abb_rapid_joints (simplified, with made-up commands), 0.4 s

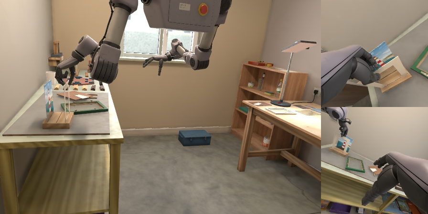R joints 23 9 86 69 -89 -57, 538 -133 262, -1 45 -89, 34 84 42, 96, tips 15 -12 123, 26 105 124, 5 106 125, -16 106 122, -40 102 103. L joints -17 19 120 -19 -97 79, 322 439 228, 0 0 -100, -25 -97 0, 15, tips 15 -32 124, 22 -62 125, 5 -61 125, -11 -40 66, -27 -38 59. Torso joints 768. Base. Camera -949 560 496, 85 -45 -29, -44 -89 8
T_ROB_R: MoveAbsJ [22.8,8.6,86.3,68.7,-88.8,-57.1], v10, fine, tool0;
T_ROB_R: g_MoveTo 96.0;
T_ROB_R: Set_thumb [15.0,-12.1,123.1];
T_ROB_R: Set_index [25.9,105.4,124.4];
T_ROB_R: Set_middle [5.0,106.4,125.3];
T_ROB_R: Set_ring [-16.1,106.2,121.7];
T_ROB_R: Set_little [-39.7,102.0,103.2];
T_ROB_L: MoveAbsJ [-16.6,18.7,120.4,-18.6,-97.1,78.7], v10, fine, tool0;
T_ROB_L: g_MoveTo 15.0;
T_ROB_L: Set_thumb [15.0,-31.7,124.3];
T_ROB_L: Set_index [21.8,-62.0,125.4];
T_ROB_L: Set_middle [5.0,-61.4,125.5];
T_ROB_L: Set_ring [-11.3,-40.0,65.8];
T_ROB_L: Set_little [-27.1,-37.7,59.1];
Set_torso [767.9];
Set_base [0.0,0.0,0.0];

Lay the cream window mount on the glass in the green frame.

T_ROB_R: Set_thumb [15.0,-12.0,123.1];
T_ROB_R: Set_ring [-16.1,106.2,121.8];
T_ROB_L: MoveAbsJ [-16.9,18.3,119.2,-19.1,-95.6,79.1], v20, fine, tool0;
T_ROB_L: g_MoveTo 12.8;
T_ROB_L: Set_thumb [15.0,-33.8,124.3];
T_ROB_L: Set_index [21.8,-60.0,125.4];
T_ROB_L: Set_middle [5.0,-59.4,125.5];
T_ROB_L: Set_ring [-11.5,-39.9,65.9];
T_ROB_L: Set_little [-27.3,-37.7,59.1];
Set_base [0.1,0.0,0.0];
